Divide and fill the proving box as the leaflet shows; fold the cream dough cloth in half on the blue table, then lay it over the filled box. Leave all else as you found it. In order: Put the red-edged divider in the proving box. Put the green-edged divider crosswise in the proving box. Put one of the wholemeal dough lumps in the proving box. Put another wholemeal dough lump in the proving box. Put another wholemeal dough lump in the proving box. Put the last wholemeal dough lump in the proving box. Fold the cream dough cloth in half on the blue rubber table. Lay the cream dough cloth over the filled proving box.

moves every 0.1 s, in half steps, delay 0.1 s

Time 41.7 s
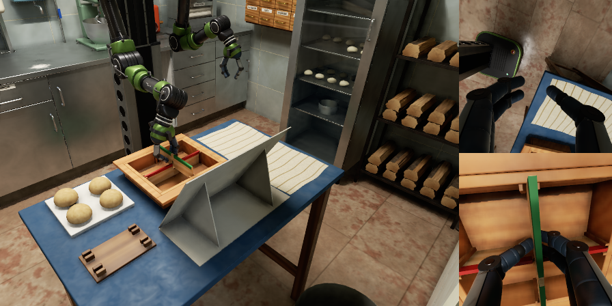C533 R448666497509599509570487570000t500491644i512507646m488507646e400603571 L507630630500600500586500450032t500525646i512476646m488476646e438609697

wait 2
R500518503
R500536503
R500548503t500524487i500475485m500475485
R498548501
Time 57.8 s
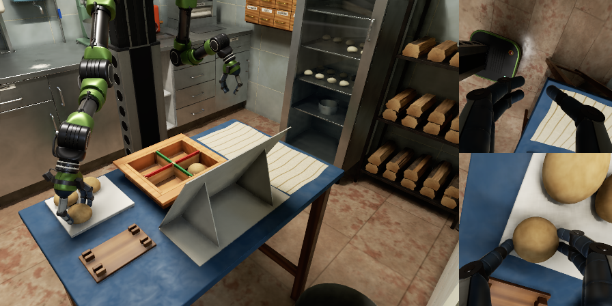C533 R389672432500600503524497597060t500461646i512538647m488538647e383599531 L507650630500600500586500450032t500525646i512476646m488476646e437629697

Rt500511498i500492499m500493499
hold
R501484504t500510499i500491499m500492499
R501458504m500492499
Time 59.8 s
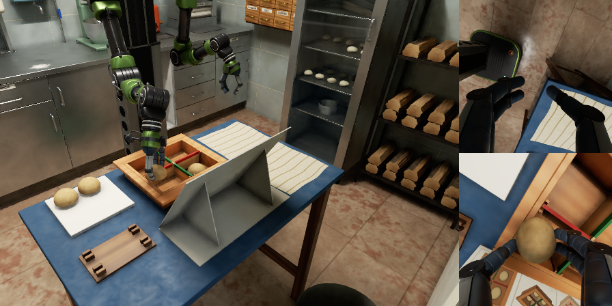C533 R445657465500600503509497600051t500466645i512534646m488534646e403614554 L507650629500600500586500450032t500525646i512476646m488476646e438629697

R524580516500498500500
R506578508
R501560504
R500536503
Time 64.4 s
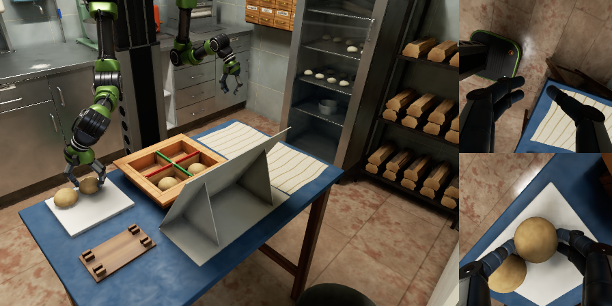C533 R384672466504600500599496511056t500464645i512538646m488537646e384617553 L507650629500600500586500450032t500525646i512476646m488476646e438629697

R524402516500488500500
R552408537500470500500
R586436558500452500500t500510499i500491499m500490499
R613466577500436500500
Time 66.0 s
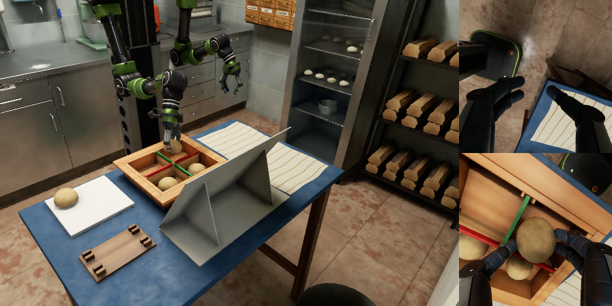C533 R452659510499600503513497599050t500466645i512534646m488534647e395627582 L507650630500600500586500450032t500525646i512476646m488476646e438629697

R511588509
R501570504
R498542501
hold
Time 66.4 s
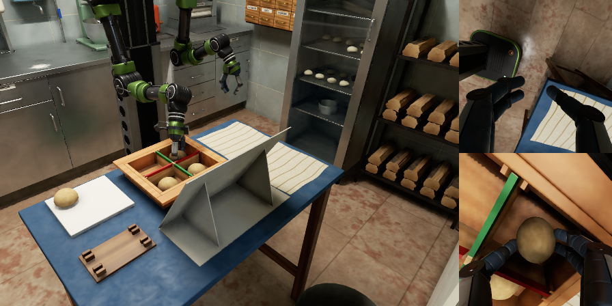C533 R455673512500600504507496600049t500467645i512534646m488533647e393628585 L507650630500600500586500450032t500525646i512476646m488476646e438629697

hold
hold
R498498501t500507499i500494499m500494499
R498490501t500502500i500498500m500498500
R498468501t500499500i500501500m500501500
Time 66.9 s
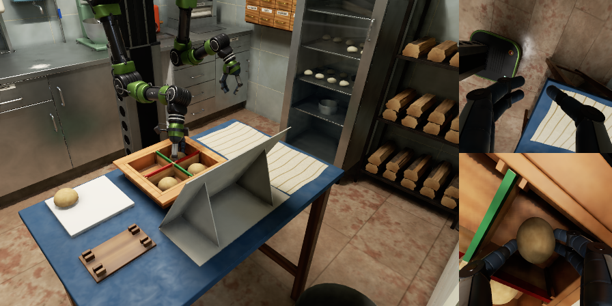C533 R455674512500600504507496600049t500467645i512533646m488533647e393628585 L507650630500600500586500450032t500525646i512476646m488476646e438629697

R497440500t500498500i500503500m500503500
R492412496t500497500i500504500m500504500
R482402489t500495500i500505500m500505500
R453420466500502500500t500487500i500513500m500513500
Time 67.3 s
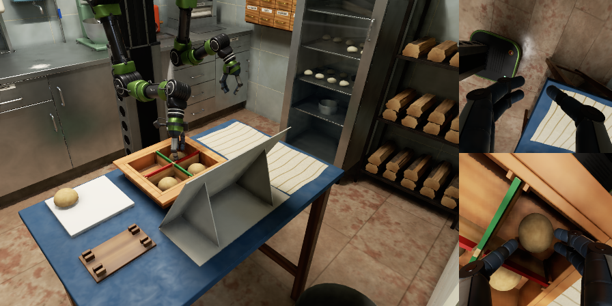C533 R454666511500600503507497600054t500465645i512536647m488535647e394628584 L507650630500600500586500450032t500525646i512476646m488476646e438629697

R421448444500506500500t500480500i500520500m500520500
R395474426t500481500i500518500m500518500
R383488418501508502500
R378496415500508500500
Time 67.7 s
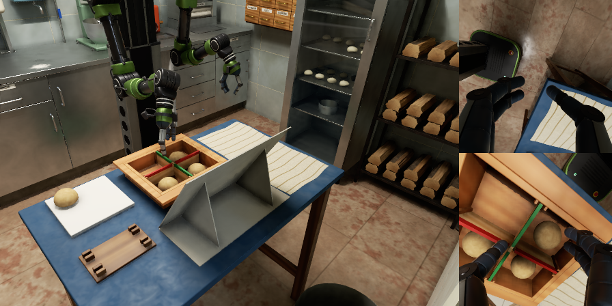C533 R444655503500600503509497600090t500446646i512553647m488553647e393628581 L507650630500600500586500450032t500525646i512476646m488476646e438629697

R378498415500508500500
R378498415500508500500
R379498414498508501500
R379498414498508501500
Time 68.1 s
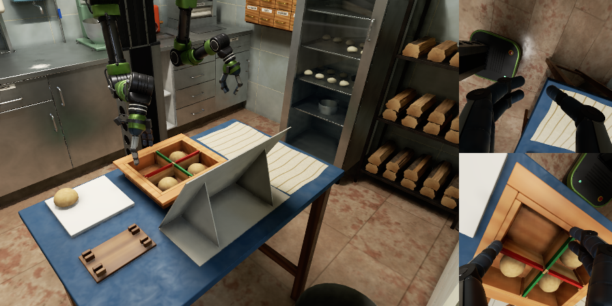C533 R424655489501600504514496599099t500441645i512558647m488557647e388627576 L507650630500600500586500450032t500525646i512476646m488476646e438629697

R379498414498506501500
R378498415498506501500
R378498415498508501500
R378498415497508500500
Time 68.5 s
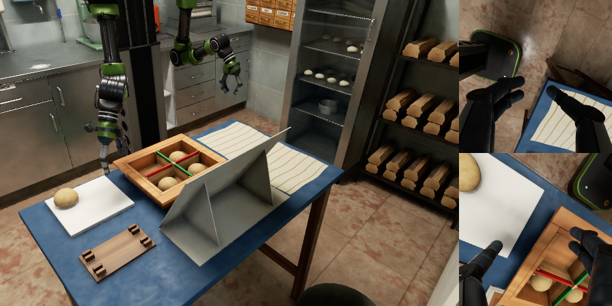C533 R404655474501600504517496598099t500441645i512558647m488557647e384625568 L507650629500600500586500450032t500525646i512476646m488476646e438629697

R381498415497508500500
R380504418498508501500
R387512423500508500500
R409524439
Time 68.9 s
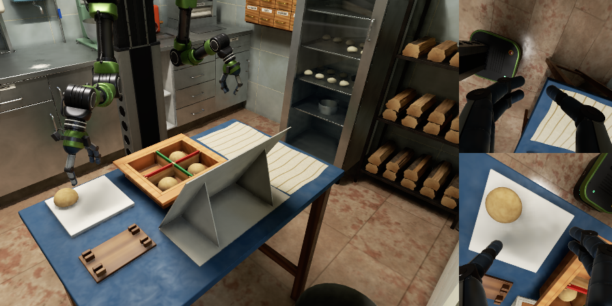C533 R384655459501600504522496597099t500441645i512558647m488557647e379620558 L507650629500600500586500450032t500525646i512476646m488476646e438629697

R437534457
R465528477
hold
hold
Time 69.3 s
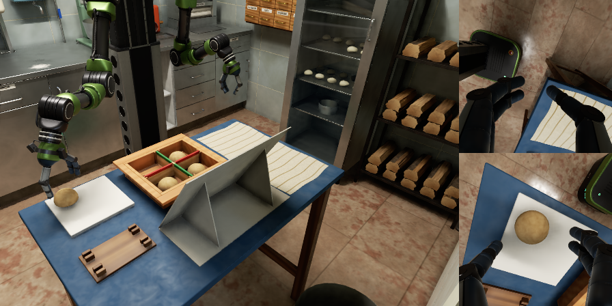C533 R371660450501600505524495597099t500441645i512558647m488557647e375616550 L507650629500600500586500450032t500525646i512476646m488476646e438629697

hold
hold
hold
R501522502498502501500t500509500i500492500m500493500
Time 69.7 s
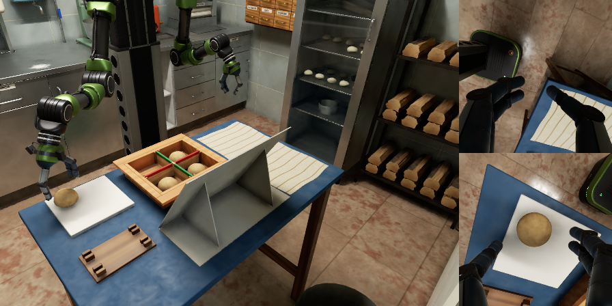C533 R371661450501600504524496597099t500441645i512558647m488557647e375616550 L507650629500600500586500450032t500525646i512476646m488476646e438629697

R501546502t500512500i500488500m500489500
R503564503t500512500i500488500m500489500
R501562504497500500500t500512500i500488500m500489500
R500542503t500512500i500488500m500489500
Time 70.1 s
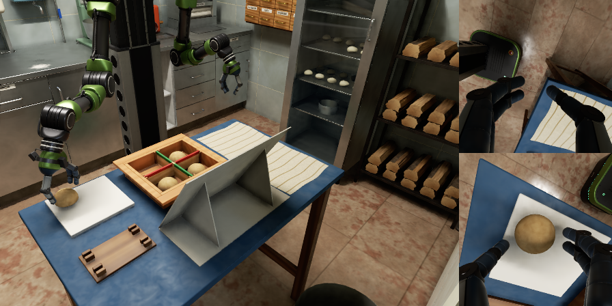C533 R371669450501600504525496597077t500453645i512547647m488547647e375617551 L507650629500600500586500450032t500525646i512476646m488476646e438629697

R500522503t500512500i500488500m500489500
Rt500499500i500488500m500488500
Rt500501500i500498500m500499500
Rt500506499i500497499m500498499
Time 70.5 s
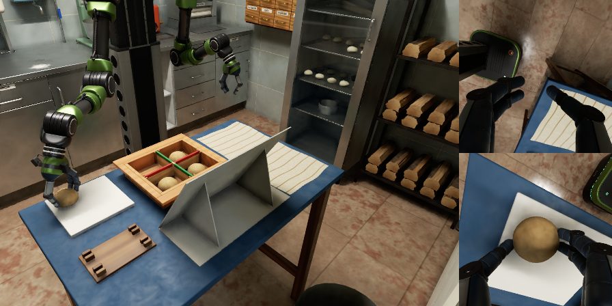C533 R371672450501600503525497597062t500459646i512538647m488538647e375617552 L507650630500600500586500450032t500525646i512476646m488476646e438629697

Rt500513498i500497499m500498499
Rt500513498i500495499m500495499
Ri500492499m500493499
R500484506i500491499m500492499
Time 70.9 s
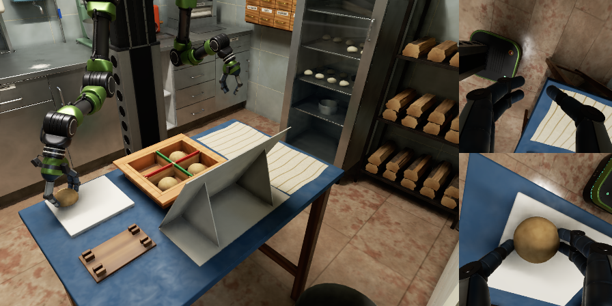C533 R371673449501600503525497597059t500462645i512539646m488539646e375617552 L507650629500600500586500450032t500525646i512476646m488476646e438629697

R500458506
R505428506
R515406511
R538408526500496500500t500510499i500491499m500492499
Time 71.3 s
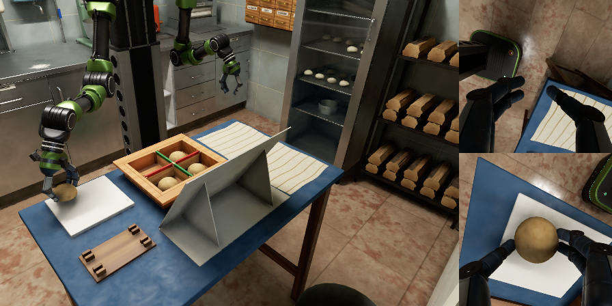C533 R371666450501600503525497597057t500463645i512537646m488538646e375617552 L507650629500600500586500450032t500525646i512476646m488476646e438629697

R570430545501494502500
R597458565501492502500
R614480576501490502500
R620490579502490499500
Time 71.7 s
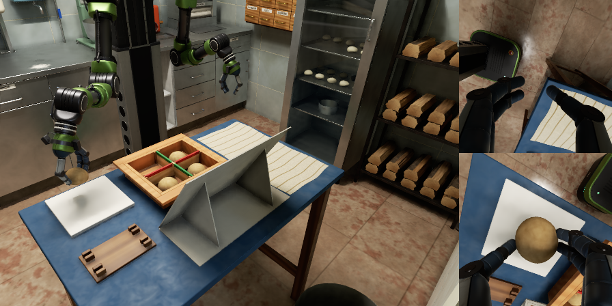C533 R383655457500600502522498598055t500465645i512536646m488537646e378619556 L507650629500600500586500450032t500525646i512476646m488476646e438629697

R621496581502490499500
R621498581502490499500
R621498581502490499500t500510499i500491499m500491499
R623498580502488499500
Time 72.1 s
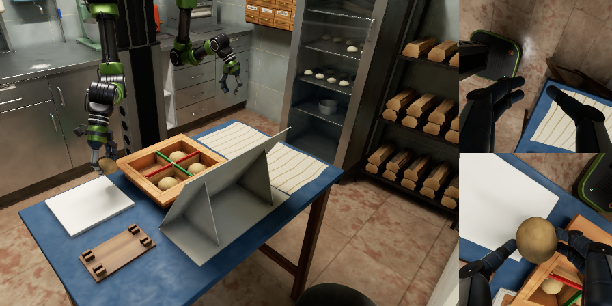C533 R403655470500600503516497599053t500466645i512536646m488536646e384624565 L507650629500600500586500450032t500525646i512476646m488476646e438629697

R623498580502488499500
R616508578502490499500
R604526569500492500500
R579550553500494500500
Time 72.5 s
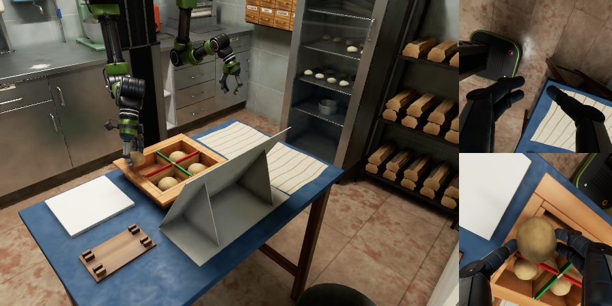C533 R424656483500600503510497599051t500466645i512535646m488535646e389626572 L507650629500600500586500450032t500525646i512476646m488476646e438629697

R550572534
R523580517502498499500
R506580508
R500562503
